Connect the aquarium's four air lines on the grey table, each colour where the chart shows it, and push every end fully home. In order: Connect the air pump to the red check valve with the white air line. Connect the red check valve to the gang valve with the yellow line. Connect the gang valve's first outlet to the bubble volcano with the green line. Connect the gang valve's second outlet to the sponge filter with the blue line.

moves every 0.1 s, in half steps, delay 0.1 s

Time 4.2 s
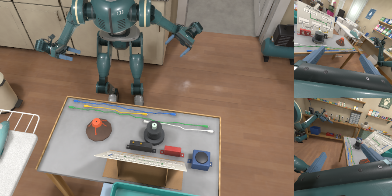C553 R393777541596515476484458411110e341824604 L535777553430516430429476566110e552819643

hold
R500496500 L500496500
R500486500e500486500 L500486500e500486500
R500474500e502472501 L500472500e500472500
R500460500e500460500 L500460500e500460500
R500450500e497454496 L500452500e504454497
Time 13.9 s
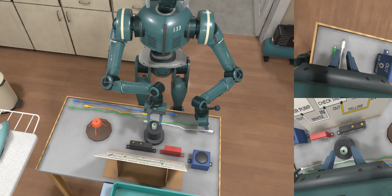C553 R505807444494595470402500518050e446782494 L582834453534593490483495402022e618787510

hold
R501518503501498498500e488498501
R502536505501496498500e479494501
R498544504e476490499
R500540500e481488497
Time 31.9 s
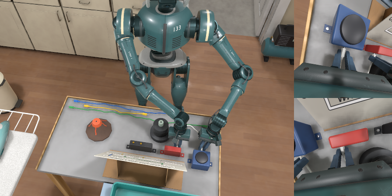C553 R537839426496598480401500517013e484762482 L570837418469590470405472514014e624771498

R497500480 L498500483
L498500486
hold
L498500487
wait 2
R499500493 L500500496
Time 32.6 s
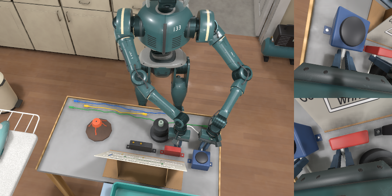C553 R537839425496598480401500517013e486762483 L570837417469591471405472514014e623771497

R500500500 L501500503
hold
R500500500 L501500503
hold
hold
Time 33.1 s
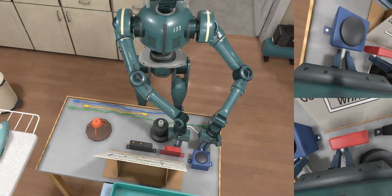C553 R537839425496598479401500517013e484762482 L570837417469590469405472514014e624771498

R500500500500500500514 L501498503500500500515
R500500500500500500508 L501498503500500500508
hold
hold
hold
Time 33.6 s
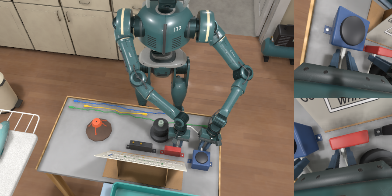C553 R537839425496598479401500517021e484762482 L570837418469590469405472514022e624771498

hold
R501484503 L501494503
R500458504500502500500 L500482504501498498500
R501428507500510500500 L502468505501492498500
R500404509500518500500 L503456508503482499500
R493394514500524500500 L497452519505476498500
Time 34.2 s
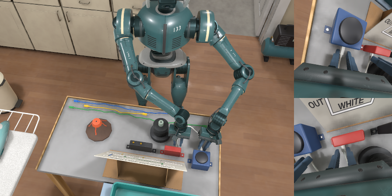C553 R537831426496598479402500520021e480759480 L570834419470590469405473512022e626769498

R475396523500526500500 L487454534505474498500
R450414535497526501500 L475462552504474497500e518488509
R427440545493526501500 L460474572504474497500
R410468552493526501500 L452486583505474498500
R400488554496528500500 L447498590505474498500
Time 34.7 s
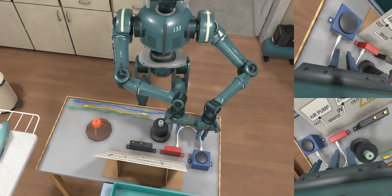C553 R528808433491597477409502541021e463750474 L565823430479592466404474489022e630767501

R397500555498528499500 L446502591505474498500
R397504555501526498500 L445502593505474498500
R396504557501526498500 L446502591505474498500
R396504557500526500500 L444504590505476498500
R396502557500528500500 L444502590505474498500
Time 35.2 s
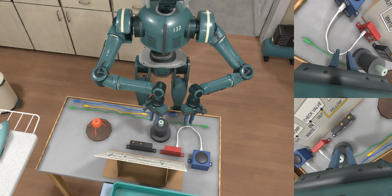C553 R502806447487596476421505561021e436752480 L551823453489594466409477465022e626774503

R397502555501528498500 L445502589504474497500
R397502555501526498500 L444502581504474497500e437538487
R397504555500526500500 L441502571505474498500e432522471
R397502555500526500500 L438502554505474498500e424512460
R397502555501528498500 L437504539505474498500e418506458
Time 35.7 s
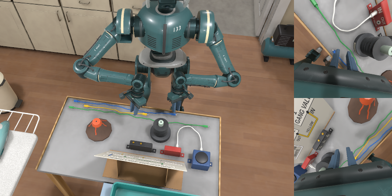C553 R475806461483596479438507578021e412752495 L536824475498595468419480444022e611785500

R399502556501528498500 L435502525506476497500e413498455
R399502556500526500500 L432502514506476497500e411490454
R399500556500526500500 L431502507505474498500e411482458
R400500554501526498500 L430502504504474497500e413478464
R400500554501526498500 L429500502504474497500e415474469
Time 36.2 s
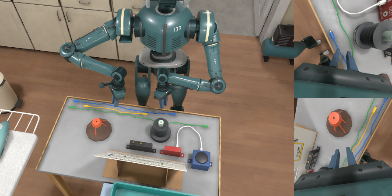C553 R448806475480596483459508591021e392745520 L518825482507596473434485426022e588784489

R398500553498526499500 L429502502504474500500e417476477
R397500555498526499500 L430502504504474500500e421488493
R399502556500526500500 L430502504505476498500
R403516553503526499500 L432506505505476498500
R409538550508526497500 L436514503503474499500
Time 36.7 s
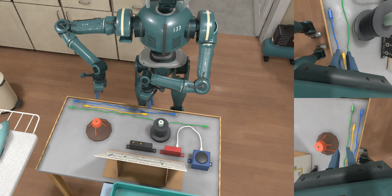C553 R421806490478597487482509598021e385732550 L500825482515597480453489412022e566780485

R428562539508526497500 L450526501503474499500
R453588525503526499500 L468534501503476499500
R476600512500524500500 L484538501503476499500
R491598504500522500500 L494538499503478499500
R500582500500520500500 L498532499504482500500
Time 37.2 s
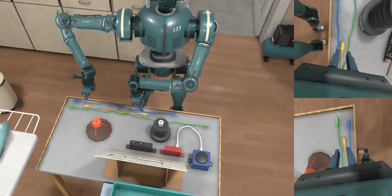C553 R405824498478597497505505600021e385730555 L489832483520597487474493404022e552781490

R503562499497514501500 L500524500503486499500
R502538501497508501500 L500514500
R500516500500504500500 L502506501500496500500
hold
hold
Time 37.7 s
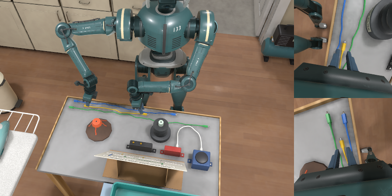C553 R405839499477597499516505599021e385737547 L488838483522597491485495401022e551783493

hold
R486516502 L508520493500506500500
R474532502 L515536488499510502500
R481528501500498500500 L514532491499508502500
R494510499 L504514497500504500496
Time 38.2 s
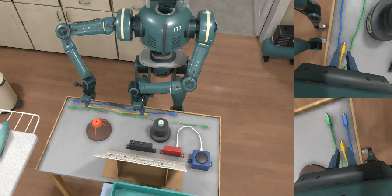C553 R402842499477597499517505598021e385737547 L490841481522597491482494402022e553784493

R500500500 L501506498
R500500500 L500504496
R497508501 L500506496
R496516500 L502510496
R496514500 L503510499
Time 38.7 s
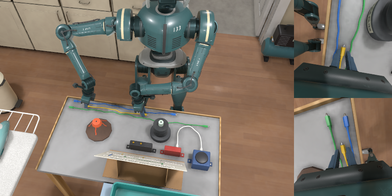C553 R401844499477597498516505599021e385738546 L491844480522597490480494402018e553784493

R497508501 L503506499
hold
hold
R500500500500500500478 L503506499500500500482
hold
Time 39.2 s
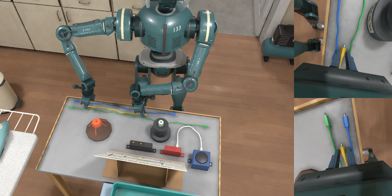C553 R400846499477597498516505599021e385739545 L491845480521597490480494402018e554784493

hold
hold
hold
hold
R512478499 L507480504
R529454497498496499500 L515456506500504500500
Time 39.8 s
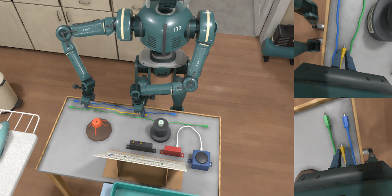C553 R400845499477597498516505599013e385739545 L491845480521597490480494402014e554784493

R552436495496490498500 L526438502499510502500
R573434493496482498500 L538434500498516504500
R590442488495474497500 L550442495495524504500
R598454485493470496500 L558454487495530504500
R600468482491466495500 L564468486495534504500
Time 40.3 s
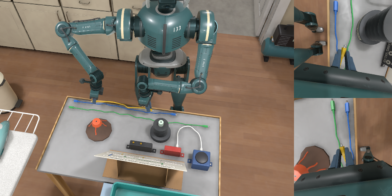C553 R418830497480598491501509600013e385736548 L501830480516597484466490406014e564782487

R600476480491464495500e506528458 L565476484495536506500
R600482477491464495500e509532448 L564482481493536505500
R597486474491464495500e513536441 L563484479495534506500
R594490470491464495500 L560490479495534504500
R594492467489464494500 L559492481495534506500
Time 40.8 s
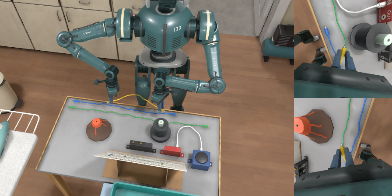C553 R444824491489597478469518594013e387743537 L517824475504597475439483422014e587777482

R592494467489464494500 L556494479495536506500
R589498463491464495500 L557496478495536506500
R585500458491464495500e537532433 L551500475495534506500
R583500457491464495500 L546502472493534505500
R576502454489464494500 L539502468493534505500
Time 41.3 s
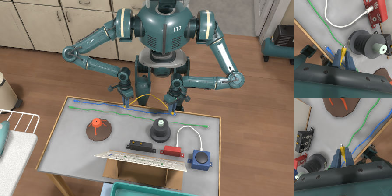C553 R467823482502595468442527577013e394754520 L532823470491595471419476447014e610769485

R570504453489464494500 L532504465495536506500
R562504446491464495500 L522504457494536508500
R555504443491464495500e527500460 L513506453494534508500
R547506441491464495500 L505508446495534506500
R541508438489464494500 L496510442493536505500
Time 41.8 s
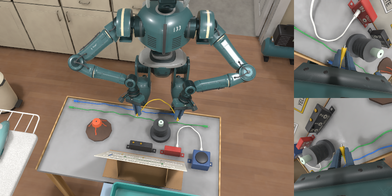C553 R484824468517591463422535551013e403758507 L538824459476592471408468476014e624761490

R538514436489464494500 L489514438492536507500
R535522433489464494500 L486520436494534508500e487488482
R532534433493468496500 L481532441495530506500
R530540439493474496500e534504466 L478538446494526503500
R523538456495482497500 L479540462496520503500
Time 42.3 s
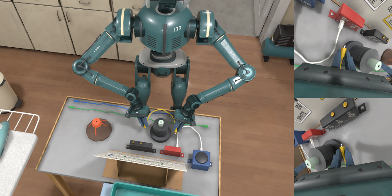C553 R494831451532588464412541522013e410758500 L535830443462589475407463506014e622758487

R515532472496490498500 L483532476497512501500
R506520488 L492520489
R502508496
R498500499500500500500
hold
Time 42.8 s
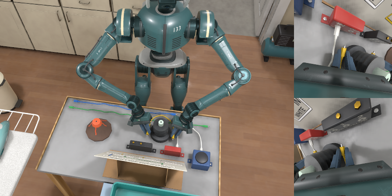C553 R497836446535586464411543515013e415760496 L532835438460589476408462514014e616761484

hold
R507510474504498500500 L485508477512504499500
R515518449510496498500 L471514456519508499500
R518516448 L469512455516506499500
R511508465503498499500 L481508472
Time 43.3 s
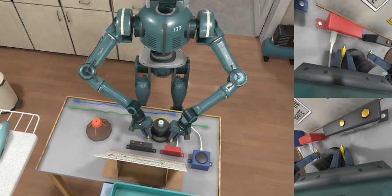C553 R499839439536588469411542515013e418760492 L528837432460590486409462514014e610761481

R507500479 L490500484500500500500
R500500482 L496500487
R499500484 L497500485
R498500486 L497500485
R498500486 L498500487
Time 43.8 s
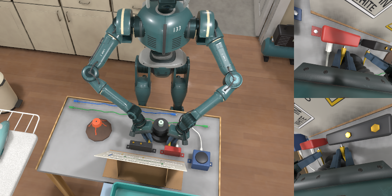C553 R500839434537588470411542515013e423760489 L526837428460591487409461514014e604762478

R497500485 L498500486
R496500482 L498500483
R496500482e509494491 L496500482
R497500480 L497500480
R495500479 L497502480
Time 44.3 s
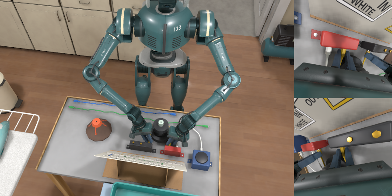C553 R499839432537588471411542515013e424759488 L526837426460591488409462514014e602762478

hold
hold
R498502495 L498500495
R499502502 L501500503
R501502503
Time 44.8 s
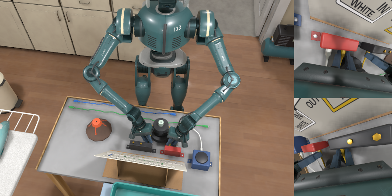C553 R499839431537588470411542514013e424759488 L526837425460591487409462514014e602762477

L501500503
hold
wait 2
R499502502500500500514 L501500503500500500514
R499502502500500500508 L501500503500500500508
hold
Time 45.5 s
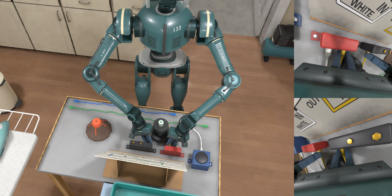C553 R499840431537588469411543515017e424759488 L526838425460590486409461514014e602762478

hold
R499496502 L502496501
R488476510501502503500 L512476504501498498500
R474454520501508503500 L523452508501494498500
R456442542503518504500 L536440514502482496500
